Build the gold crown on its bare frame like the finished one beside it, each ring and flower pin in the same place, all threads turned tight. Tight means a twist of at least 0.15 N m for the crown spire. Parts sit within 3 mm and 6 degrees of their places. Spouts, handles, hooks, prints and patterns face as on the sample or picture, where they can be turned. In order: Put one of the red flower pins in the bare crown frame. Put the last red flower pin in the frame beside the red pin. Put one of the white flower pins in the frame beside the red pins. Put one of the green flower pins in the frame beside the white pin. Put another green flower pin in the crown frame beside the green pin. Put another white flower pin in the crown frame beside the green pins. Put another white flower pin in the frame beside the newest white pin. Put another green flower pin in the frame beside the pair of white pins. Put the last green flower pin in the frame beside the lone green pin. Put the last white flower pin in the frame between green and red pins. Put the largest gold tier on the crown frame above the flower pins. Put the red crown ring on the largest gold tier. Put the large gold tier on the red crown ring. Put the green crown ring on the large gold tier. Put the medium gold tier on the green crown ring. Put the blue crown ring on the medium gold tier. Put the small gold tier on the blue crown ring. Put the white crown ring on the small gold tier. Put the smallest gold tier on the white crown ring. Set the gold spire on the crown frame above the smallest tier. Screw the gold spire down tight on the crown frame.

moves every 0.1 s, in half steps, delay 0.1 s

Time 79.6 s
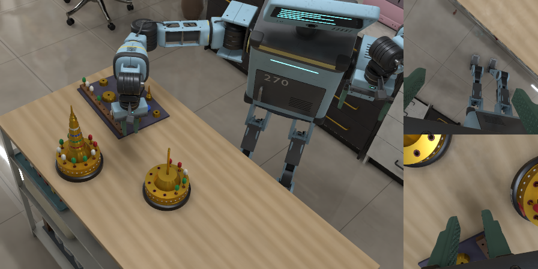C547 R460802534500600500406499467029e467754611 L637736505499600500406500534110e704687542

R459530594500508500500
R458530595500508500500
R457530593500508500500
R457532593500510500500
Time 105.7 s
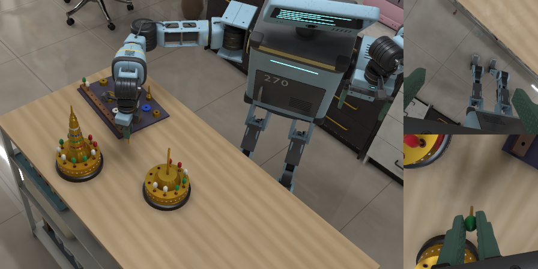C547 R460810534500600500526500597015e467757611 L637736505499600499406500534110e704688542

R554496404
R552496405499496502500
R551496404
R549498410500498500500
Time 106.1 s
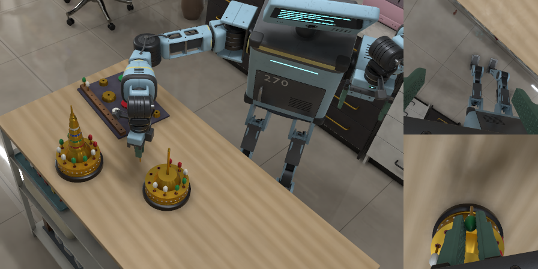C547 R472809513500600500523500597015e473758589 L637736505499600499406500534110e704688542

R535508438500498500500
R519520466
R506516487
hold
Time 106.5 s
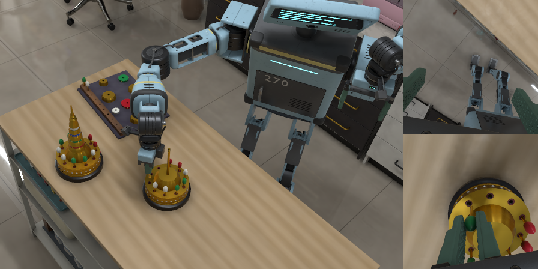C547 R480811499500600501522499598015e480759575 L637736505499600499406500534110e704688542

hold
hold
R498510499
R497518497
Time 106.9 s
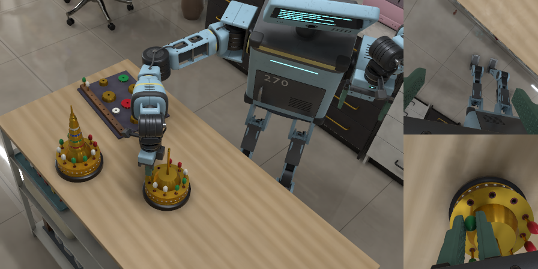C547 R480812498500600500522500598015e480759575 L637736505499600499406500534110e704688542

R498522499
R500520500
R500522500
R500520500
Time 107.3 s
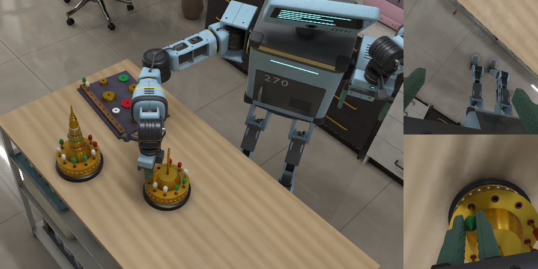C547 R479816498500600500522500598014e481761574 L637736505499600499406500534110e704688542

R500518500
R500514500
R500508500
R500504500
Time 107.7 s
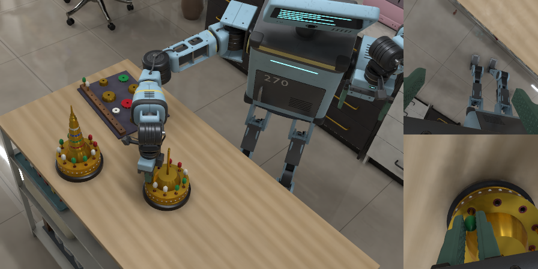C547 R479820498500600500522500598015e481763574 L637736505499600499406500534110e704688542

hold
hold
R500502500500500500511
hold
hold
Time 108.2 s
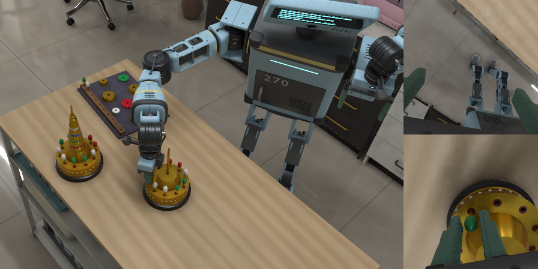C547 R480820498500600500522500598026e481763574 L637736505499600499406500534110e704688542

hold
hold
hold
hold
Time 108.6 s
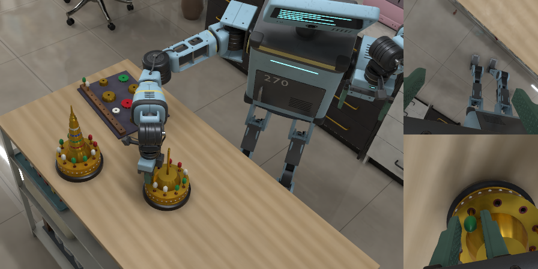C547 R480820498500600500522500598025e481763574 L637736505499600499406500534110e704688542

R500482500
R499462504
R490444523
R480440548500502500503e471468546
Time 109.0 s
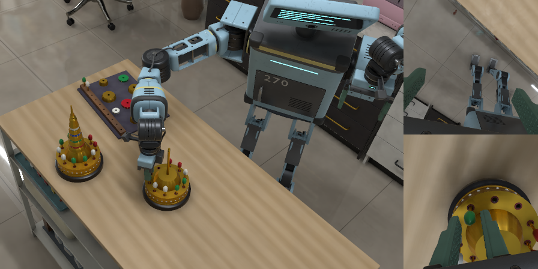C547 R479815499500600500522500598025e481761575 L637736505499600499406500534110e704688542

R469460573500504500500
R461486591500506500500
R459502597501506498500
R458500598501506498500
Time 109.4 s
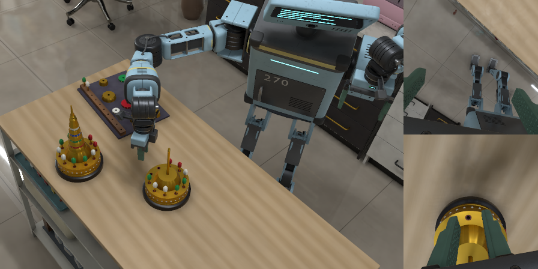C547 R472808516499600500525500597028e473757589 L637736505499600500406500534110e704687542

R459502597501506498500
R459502597500506500500
R456502597500506500500
R455502593500506500500
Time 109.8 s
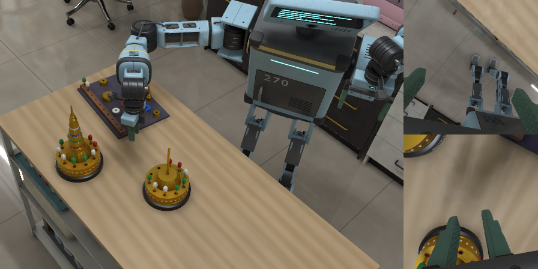C547 R463808537500600500530500596028e467757611 L637736505499600500406500534110e704687542

R453504591501506498500
R450506592501506498500
R449506590500506500500
R446508591500506500500
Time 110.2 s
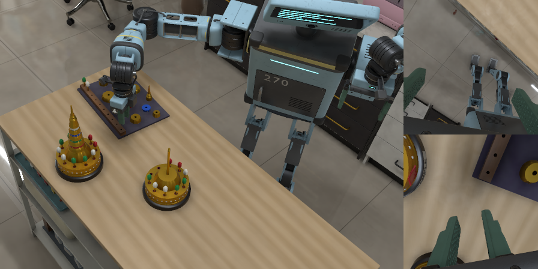C547 R452809557500600500534500594028e467755630 L637736505499600499406500534110e704687542

R443510588500506500500
R441510587500506500500
R441510587
R441510587502504501500
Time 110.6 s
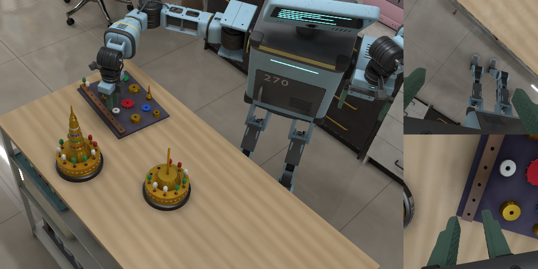C547 R439811577500600499538500592028e470753646 L637736505499600499406500534110e704687542

R440510588502506501500e514498541
R441510587500508500500
R443510585500506500500
R440510588500506500500
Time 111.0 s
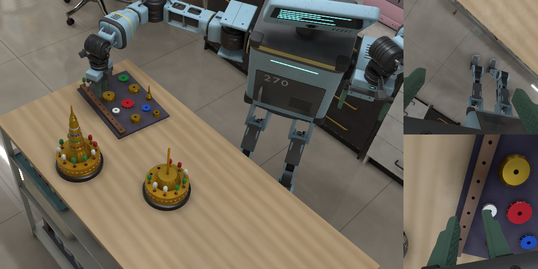C547 R426813596500600500542500591028e474752655 L637736505499600499406500534110e704688541

R440510588500506500500
R441512587502506501500
R443510585502506501500
R445510582500506500500
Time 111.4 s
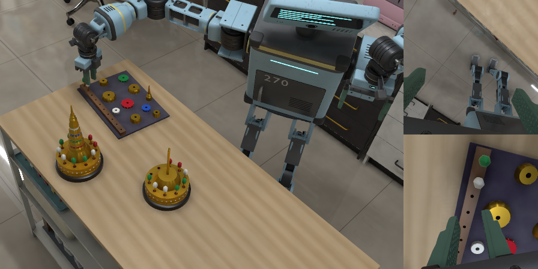C547 R413815615500600500546500589028e475751659 L637736505499600499406500534110e704688542

R458508561
R472504539502502501500
R486502520502502501500e497510497
hold
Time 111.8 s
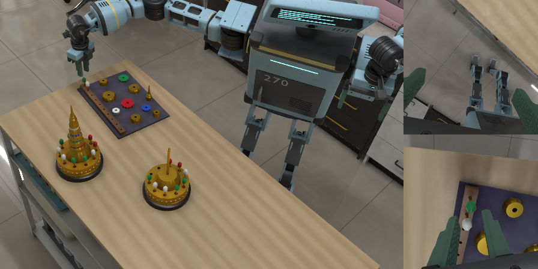C547 R405817627500600500548500588028e475751657 L637736505499600499406500534110e704688542

hold
hold
hold
hold
R500512500
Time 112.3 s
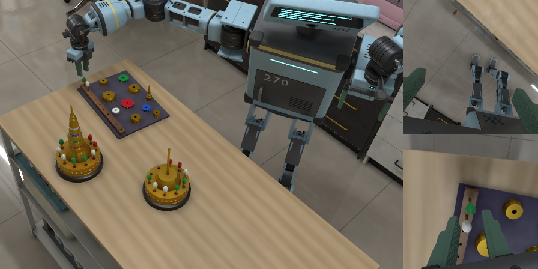C547 R405817627500600500549500587028e475752657 L637736505499600499406500534110e704687542

R500524500
R501538498
R500544500
R500536500
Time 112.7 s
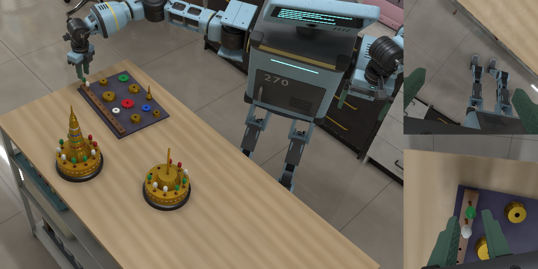C547 R405822627500600500549500587028e474753656 L637736505499600499406500534110e704687542

R500524500
hold
R500502500
R500500500
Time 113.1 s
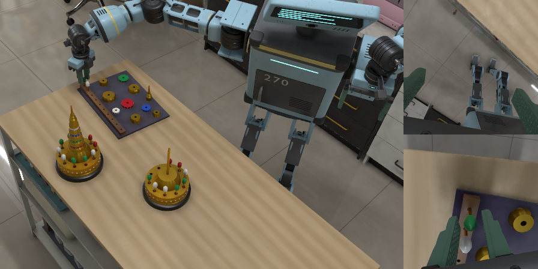C547 R405827627500600500549500587028e474753655 L637736505499600499406500534110e704687542

R500500500500500500471
hold
hold
hold
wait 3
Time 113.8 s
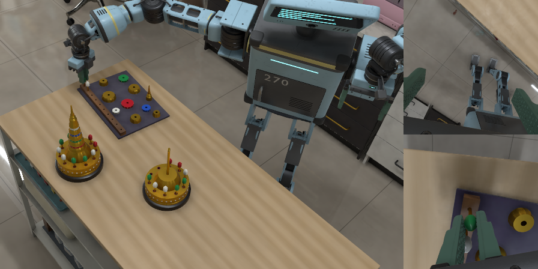C547 R405827627500600500549500587015e474753655 L637736505499600499406500534110e704687542

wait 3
R500482500
R500462500
R500432500
R501408498
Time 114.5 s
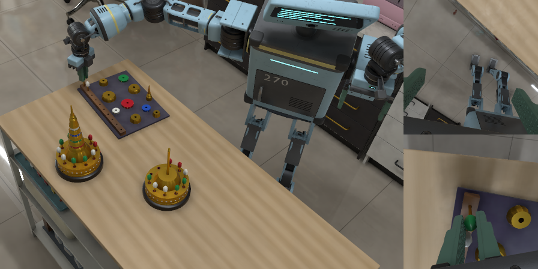C547 R405823627500600500549500587015e474753656 L637736505499600499406500534110e704687542

R507398492
R514402478
R528420455
R540442435e500504497
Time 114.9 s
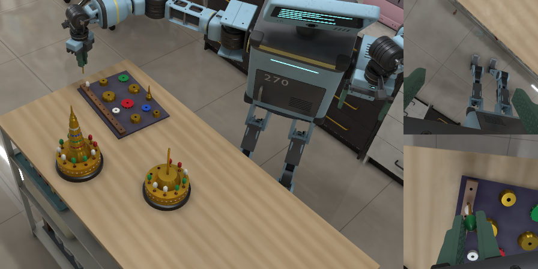C547 R406802625500600500549500587015e475750658 L637736505499600499406500534110e704687542

R551470420
R556494411
R556506411
R557512409
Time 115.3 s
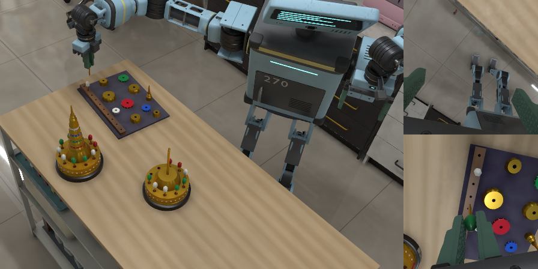C547 R416795609499600500549500587015e475751657 L637736505499600499406500534110e704688542

R557512409
R556514411
R556514411
R556512411
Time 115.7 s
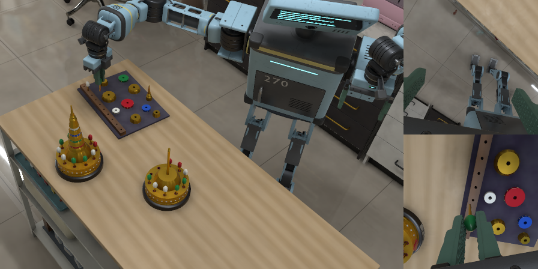C547 R429797589500600500549500587015e472751652 L637736505499600499406500534110e704688542

R556512411
R556512411500498500500e483508446
R556512411e483504440
R556510411
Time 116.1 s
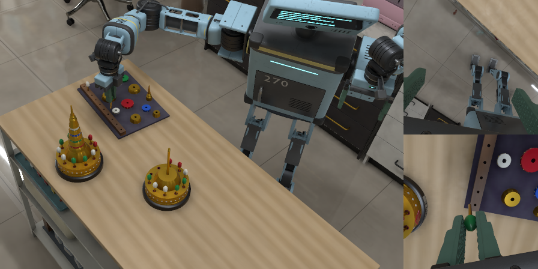C547 R441800570500600501548500588015e469754640 L637736505499600499406500534110e704688542

R556512411
R556512411
R554512412
R557512412
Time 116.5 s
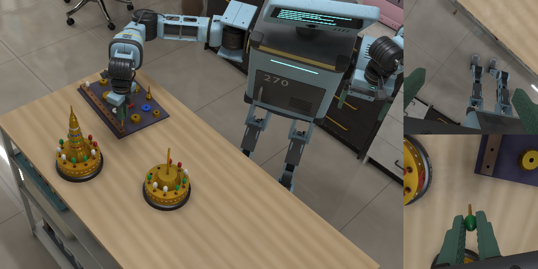C547 R454803550500600500548500588015e467756625 L637736505499600499406500534110e704687542

R557512412
R554512412
R556510411
R554510412
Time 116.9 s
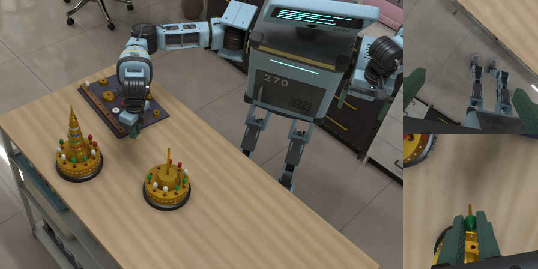C547 R466806530500600501548500588015e468758606 L637736505499600499406500534110e704687542

R554512412e526502414
R551512420
R535518443
R519524472
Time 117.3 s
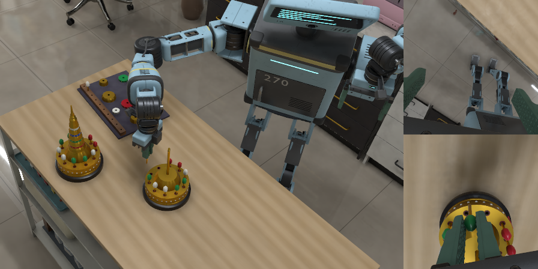C547 R478808512500600501548500588015e474759587 L637736505499600499406500534110e704687542

R506516490
hold
hold
R500500500500498500500
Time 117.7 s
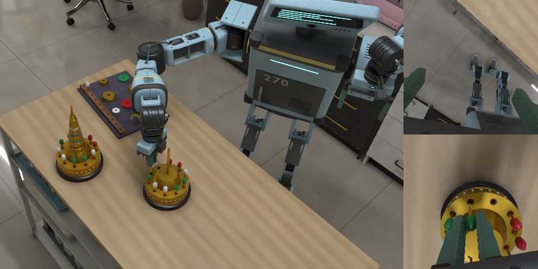C547 R481811508500600500548500588015e476761584 L637736505499600499406500534110e704687542

hold
hold
R502510501
R502520501
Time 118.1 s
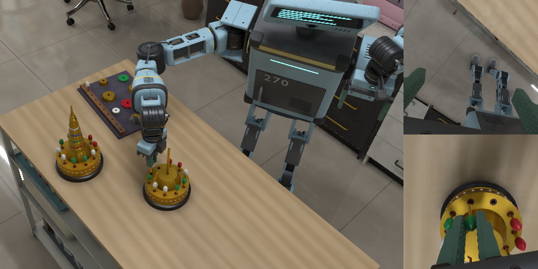C547 R481812508500600500547500588015e476761584 L637736505499600499406500534110e704687542

R502522501
R500520500
R500522500
R500520500
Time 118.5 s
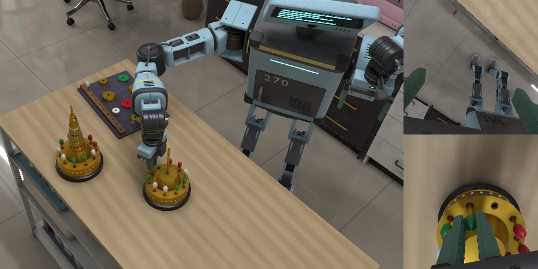C547 R481816508500600500547500588015e476763584 L637736505499600499406500534110e704687542

R497518500
R497514500
hold
R500502500
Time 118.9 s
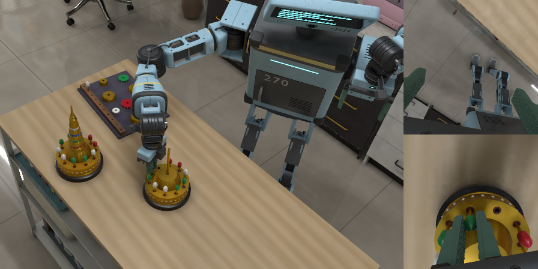C547 R481820508500600500547500588015e476764584 L637736505499600499406500534110e704687542

hold
hold
R500502500500500500511
hold
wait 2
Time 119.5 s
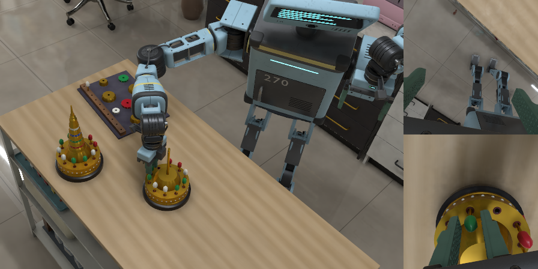C547 R481820508500600500547500588026e476765584 L637736505499600499406500534110e704687542

R500500500
hold
hold
R500484500
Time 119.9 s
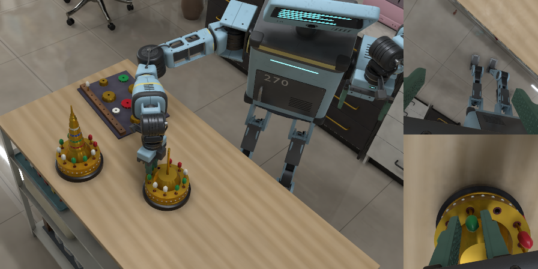C547 R481820508500600500547500588026e476765584 L637736505499600499406500534110e704687542

R497464503
R487442518
R476432540500500500503
R461450564
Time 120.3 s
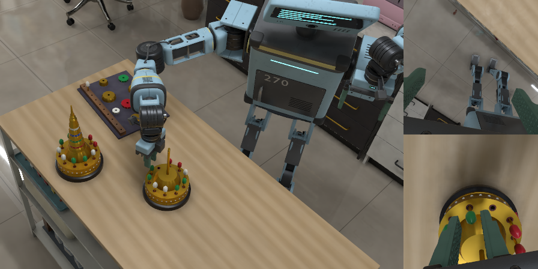C547 R479811510500600500547500588026e475762586 L637736505499600499406500534110e704687542

R449474580
R446488588
R446490588
R446490588
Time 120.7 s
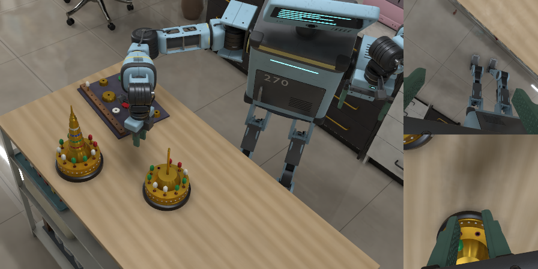C547 R468805528500600500547500588029e469759602 L637736505499600499406500534110e704687542

R447488586500502500500
R446490588
R444492589
R446494588
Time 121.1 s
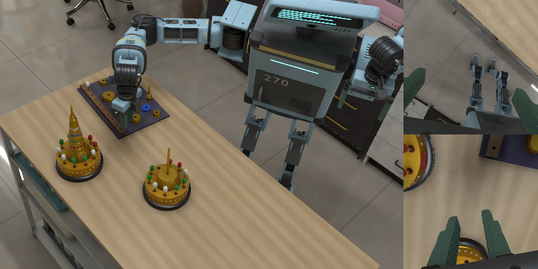C547 R456803547499600500548501588029e466757621 L637736505499600499406500534110e704687542

R446498588
R446502588
R446508588
R446514588
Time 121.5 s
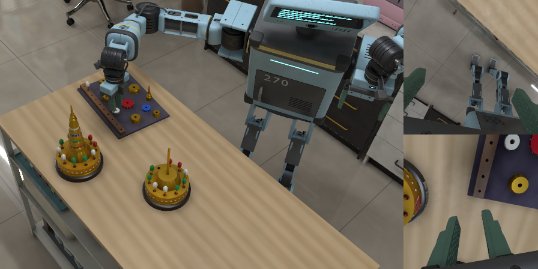C547 R444802567499600500548501588029e468754637 L637736505499600499406500534110e704687542

R446518588
R444520586
R444524586500502500500e515496544
R447526586e514500536
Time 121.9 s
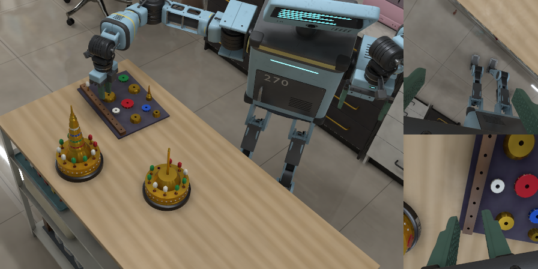C547 R431806586500600500548500588029e472751650 L637736505499600499406500534110e704687542

R448526585
R447526586
R445524585
R448524582
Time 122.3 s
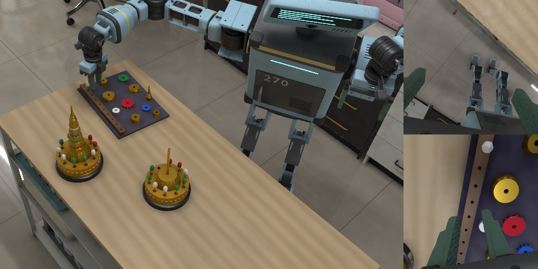C547 R420812605500600499549500587029e475751657 L637736505499600499406500534110e704688542

R451522579
R462518562
R475512539
R487506518
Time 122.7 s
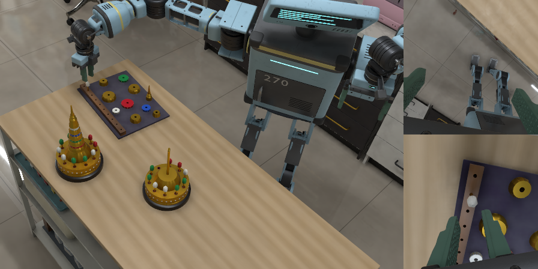C547 R410816620500600499549500587029e476750659 L637736505499600499406500534110e704688542

hold
hold
hold
R501512498
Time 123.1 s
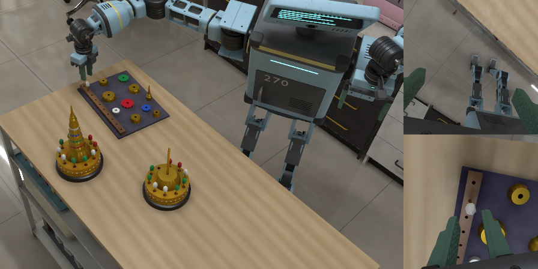C547 R409817621500600500548500587029e475750658 L637736505499600499406500534110e704688542

R501524498
R501536498
R500544500
R500538500
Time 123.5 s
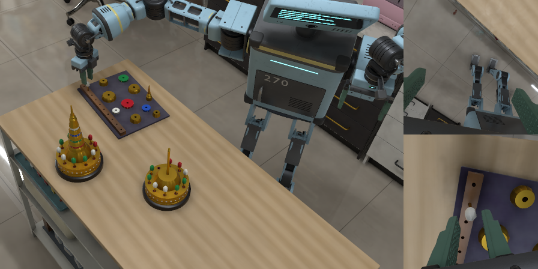C547 R409823621500600500549500587029e475751658 L637736505499600499406500534110e704688542

R500524500
R500510500
hold
R500500500
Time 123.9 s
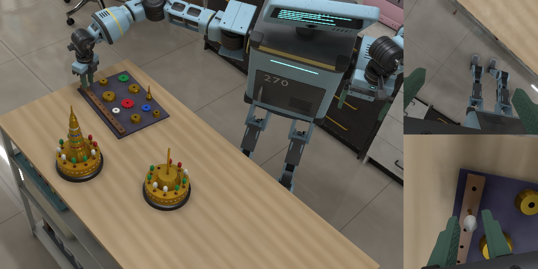C547 R409827621500600500549500587029e474751656 L637736505499600499406500534110e704688542

R500500500500500500471
hold
hold
hold
hold
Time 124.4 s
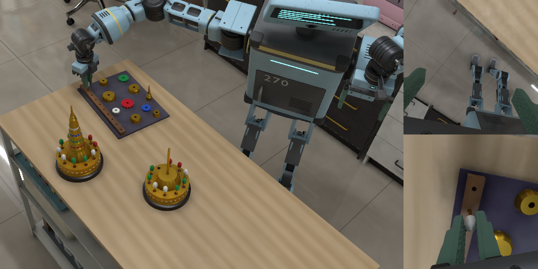C547 R409827621500600500549500587015e474751656 L637736505499600499406500534110e704688542

hold
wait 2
R500484500
R503462497e504504511
R509438489
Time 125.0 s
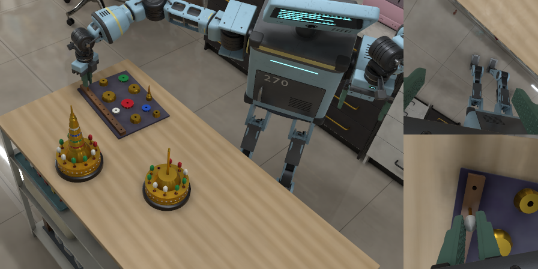C547 R409825621500600500549500587015e474751657 L637736505499600499406500534110e704688542

R518426476501502498500
R537446450
R553474427500502500500
R560492415
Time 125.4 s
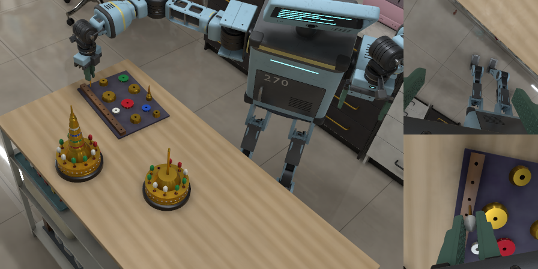C547 R415812613500600500549500587015e476750659 L637736505499600499406500534110e704687542

R563496414
R563498414500502497500
R562496416
R560496415500502500500
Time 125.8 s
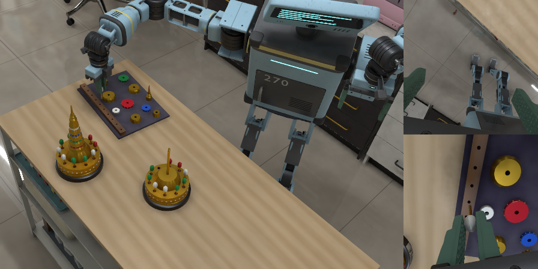C547 R429811595500600500551500586015e474750657 L637736505499600499406500534110e704687542

R560498415500502500500
R562498416500502500500
R562496416500502500500
R562496413498502499500
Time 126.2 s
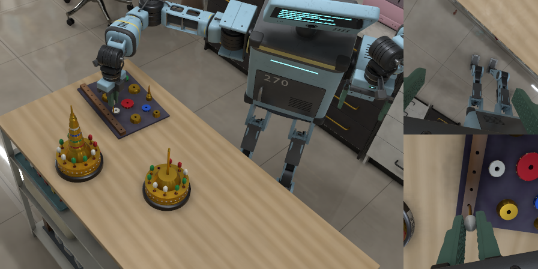C547 R442811576499600501552500585015e471752648 L637736505499600499406500534110e704687542

R560498415
R562498416500502500500
R562496416500502500500e488508429
R559496416500502500500
